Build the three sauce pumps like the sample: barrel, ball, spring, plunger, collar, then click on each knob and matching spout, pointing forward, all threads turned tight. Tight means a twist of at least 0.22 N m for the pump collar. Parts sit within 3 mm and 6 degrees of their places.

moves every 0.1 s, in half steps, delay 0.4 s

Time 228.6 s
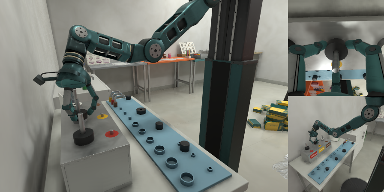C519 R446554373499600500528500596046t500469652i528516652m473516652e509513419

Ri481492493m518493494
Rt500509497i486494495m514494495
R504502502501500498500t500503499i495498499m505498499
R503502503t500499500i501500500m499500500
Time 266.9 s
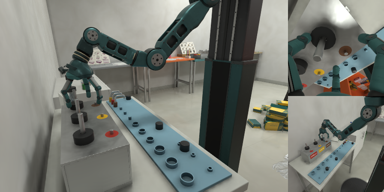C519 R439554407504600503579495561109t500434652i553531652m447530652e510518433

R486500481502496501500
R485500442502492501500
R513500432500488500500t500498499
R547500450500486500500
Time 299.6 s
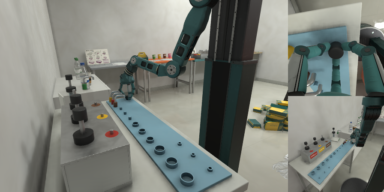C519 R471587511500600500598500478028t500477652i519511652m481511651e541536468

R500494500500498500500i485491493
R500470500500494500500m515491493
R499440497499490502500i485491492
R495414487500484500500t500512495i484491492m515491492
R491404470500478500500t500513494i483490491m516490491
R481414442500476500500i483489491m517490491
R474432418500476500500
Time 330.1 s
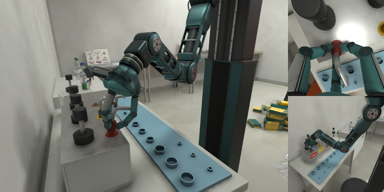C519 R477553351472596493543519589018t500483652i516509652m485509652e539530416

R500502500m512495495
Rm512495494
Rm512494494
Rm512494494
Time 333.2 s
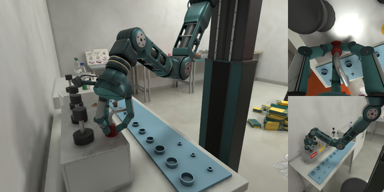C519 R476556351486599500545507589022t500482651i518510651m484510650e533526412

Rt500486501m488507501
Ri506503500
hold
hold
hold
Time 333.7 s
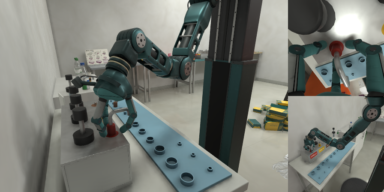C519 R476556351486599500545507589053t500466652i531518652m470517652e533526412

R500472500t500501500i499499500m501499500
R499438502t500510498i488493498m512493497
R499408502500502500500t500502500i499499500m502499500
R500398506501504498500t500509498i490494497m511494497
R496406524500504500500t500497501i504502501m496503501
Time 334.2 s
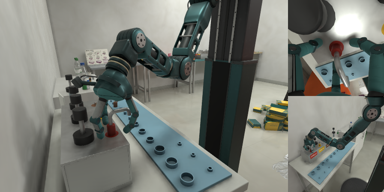C519 R477555351486599500544506589066t500459653i536521652m465520652e533526412

R491426548500504500500
R487462577501504498500
R483490597501504498500
R482512610501504498500
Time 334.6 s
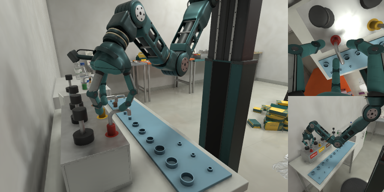C519 R476535353485599500546507588049t500466651i528516651m473516651e528520407

R480520611501504498500
R480522611503504499500
R480522611503504499500
R482522612501504498500
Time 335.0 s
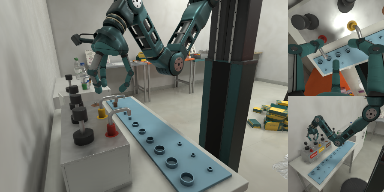C519 R473531371486599500549507587060t500461653i534519652m467519652e525523415

R482522610501504498500
R481522609501504498500
R480522611500504500500
R480522611502504501500
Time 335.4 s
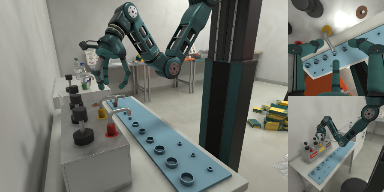C519 R469536394487599501551506586061t500461653i534519652m467519652e525529429

R482522610503506499500
R481524609
R481530609501504498500
R481538607500504500500
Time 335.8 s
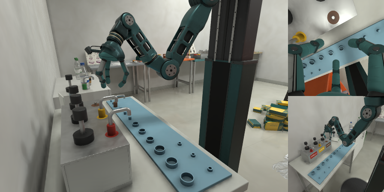C519 R465540417487599501553506584061t500461653i534519652m467519652e527532441

R483544603500504500500
R483550599502504501500
R483556597503504499500
R485560593501504498500
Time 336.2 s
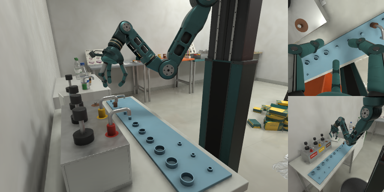C519 R461546440488599501556506583061t500461653i534519652m467519652e528533451

R484558591500504500500
R485550583502504501500
R488542571502504501500
R491532553
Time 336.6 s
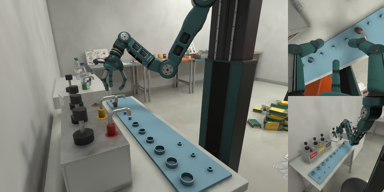C519 R458558460489599502558505581061t500461653i534519652m467519652e530533458

R493524538
R496514520
hold
R500500500500502500500
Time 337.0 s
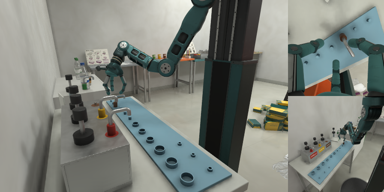C519 R455567475489599502560505580061t500461653i534519652m467519652e530532464

hold
hold
R503518499t500503500i498499500m502499500
R505540498t500509500i493496500m507496500
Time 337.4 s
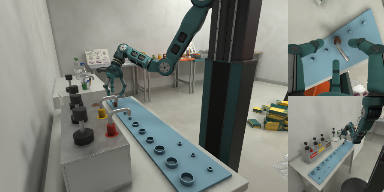C519 R455569477489599502561505579061t500461653i534519652m467519652e530532465

R506560500t500512500i490494500m510494500
R501566503t500512500i490494500m510494500
R498560506t500512500i490494500m510494500
R497546507t500511500i490494500m510494500
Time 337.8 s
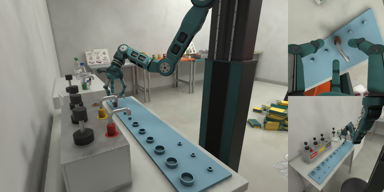C519 R455572477489599502561505579055t500465653i531518652m469518652e531533464

R498524506t500505500i494497500m506497500
Rt500503500i495497500m504498500
Rt500504498i496498498m503498498
Rt500510495i490494494m510494494
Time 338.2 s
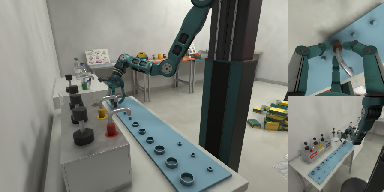C519 R455584478489599502561505579025t500481653i519511653m481511652e532533464

Rt500515493i483490490m516490491
Rt500511495i487492493m512493494
R500500500
hold
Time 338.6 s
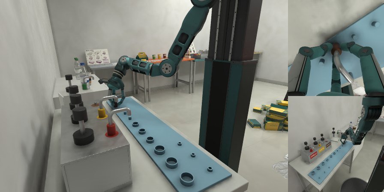C519 R455585479489599502561505579019t500483652i517510652m485509652e532533464

hold
hold
hold
R500478500
R499456497
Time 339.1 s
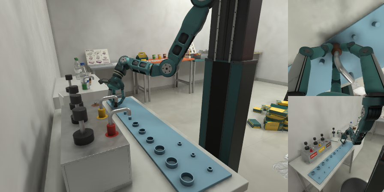C519 R455585479489599502561505579018t500484652i516509652m485509651e532533464

R498434484
R499424465
R498418443
R496422422501500498500t500512494i486491492m513492493
R493434408t500513494i484490491m515491492
R492446399t500514493i482489490m516490491
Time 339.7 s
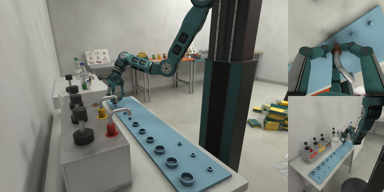C519 R455576477489599502561505579018t500484652i516509652m485509652e531533463

R493458393500502500500
R494466389t500510495i488492493m510494494
R495470387
R493472387m511493494
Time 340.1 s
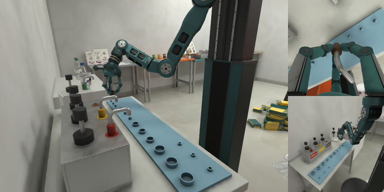C519 R454561460489599503561504579018t500484652i516509652m485509651e528532457

R492472388m511493494
R493472393
R494476406500500500500
R494478420
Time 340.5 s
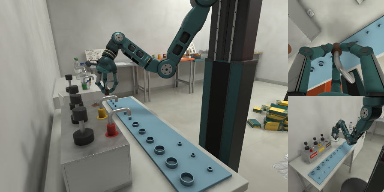C519 R453554438489599504562504579018t500484652i516509652m485509651e525531448

R497484440
R498488458
R498494480
hold
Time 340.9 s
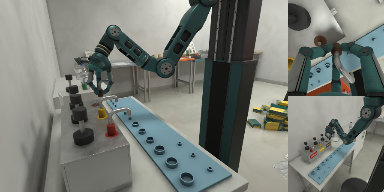C519 R451548417489599504562504579018t500484652i516509652m485509651e521528439

R500500500
hold
R502502501499500502500
R500508506494502510500
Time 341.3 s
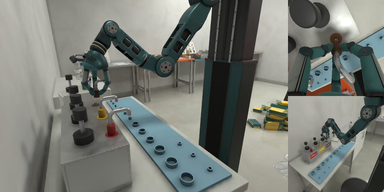C519 R451546409489599504562504579018t500484652i516509652m485509651e520527436

R498516510489502521500
R502520510487502527500
R506520507487500527500
R506518502492500518500
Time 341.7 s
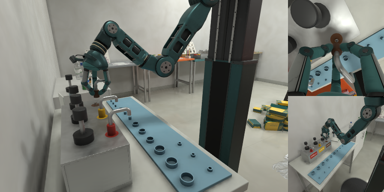C519 R450547409486599502562507578018t500484652i516509652m485509651e522528437

R502518501
R494512498
R489506495501500498500
R489502495505500489500
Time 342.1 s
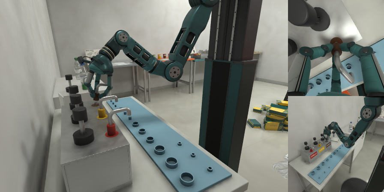C519 R451551411470595494560524577018t500484652i516509652m485509651e533535441

R491502496508500480500
R491502496513500475500t500511495i487491493m511493494
R493504495513500475500t500510496i488492494m510493495
R495504496508500482500i488492494m510493495
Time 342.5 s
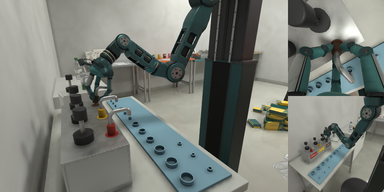C519 R449553410472596495560521577018t500484652i516509652m485509651e532534440

R498504499504500491500t500510495i488492493
Ri488492493m510493494
R502502501i488492493m511493494
Ri488492493m511493494
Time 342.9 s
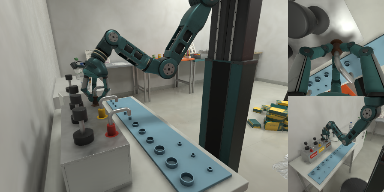C519 R448554409488599503563505578018t500484652i516509652m485509651e522529437

Ri488492494m510493495
Rt500513494i485490492m514491493
R500506500t500521488i475484483m523486484
R500512500t500525485i470481478m528483479
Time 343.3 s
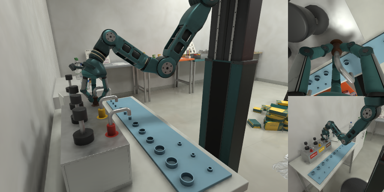C519 R449554410489599503563504578018t500484652i516509652m485509651e522528437

R500516500i470481478m528483479
R500518500i470481477
R502524501t500528483i467479473m531481476
R502532501t500531479i463478468m534480471
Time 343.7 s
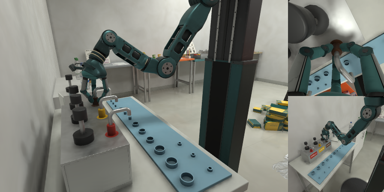C519 R448555410489599503563504578017t500485652i516509652m486508651e523529437

R500536500t500533476i461476464m537478467
R500540500m537478466
hold
R500538500m536479468
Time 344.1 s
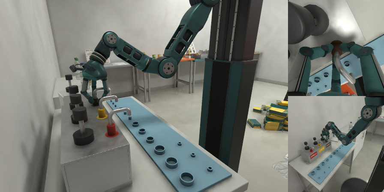C519 R448556410487599503563506578016t500485651i516509651m486508650e523529437

R500528500
R500518500
R500510500
R500504500
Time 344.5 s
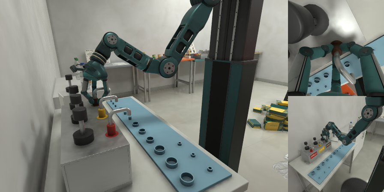C519 R448556410487599503562506578016t500485651i516509651m487508649e523529437

R502502501
hold
hold
Rt500526484i468481475m529483477
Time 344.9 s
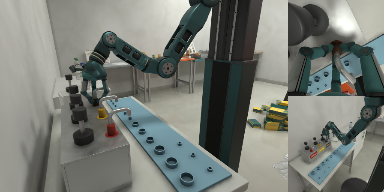C519 R448556410489599503563504578015t500485651i516509651m487507649e522529437

Rt500509496i488493494m511494494
Rt500499500i500500501m499500500
Rt500499500i501500500
Rt500499499i501500499m499501500
R500504500t500499499i501501499m499501500
Rt500494500i504502500m495503501
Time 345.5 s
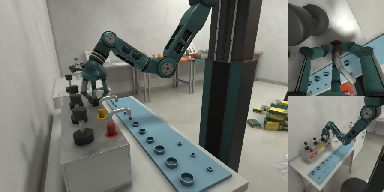C519 R448556410489599503563504578017t500484652i517510652m487508649e523529437

Rt500485501i511506501m487508502
Rt500481501i515508501m482510502
Rt500483500i514508500m484510501
Rt500490500m491505501
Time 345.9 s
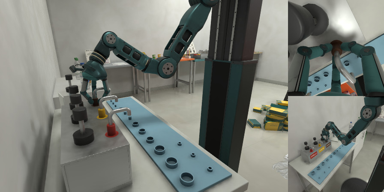C519 R449556410489599503563504578023t500481651i519511652m484509650e523529437

Rm496502500
hold
hold
hold
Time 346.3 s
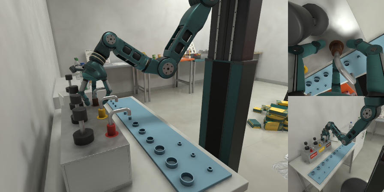C519 R449556410489599503563504578061t500461652i533519652m466519652e523529437

R506472502499502497500t500495500i504502500m495503500
R511442505498504495500
R520416508497506492500
R530410510496508490500
R532414511498508490500
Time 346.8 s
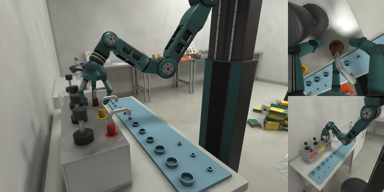C519 R449555410490599503563504578069t500457652i537521652m464521652e522529437

R530428510498506490500
R523446507499504491500
R516462504499504493500
R508480501
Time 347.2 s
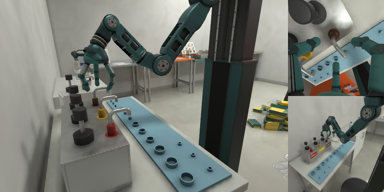C519 R454537412495600501567502574076t500454652i540523652m460523652e516524436

hold
hold
hold
hold
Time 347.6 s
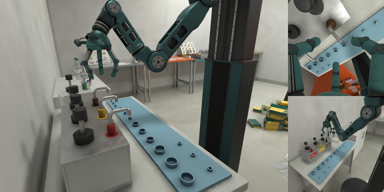C519 R458529413500600500569500572076t500454652i540523652m460523652e512521436

hold
hold
hold
hold
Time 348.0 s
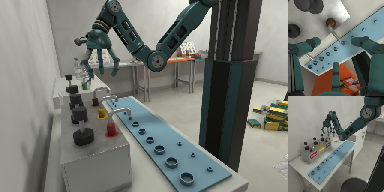C519 R458529413500600500569500572076t500454652i540523652m460523652e512521436

hold
hold
hold
hold
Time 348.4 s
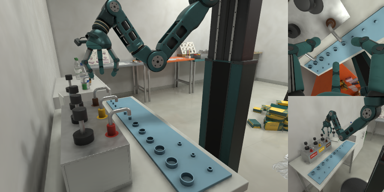C519 R458529413500600500569500572076t500454652i540523652m460523652e512521436

done
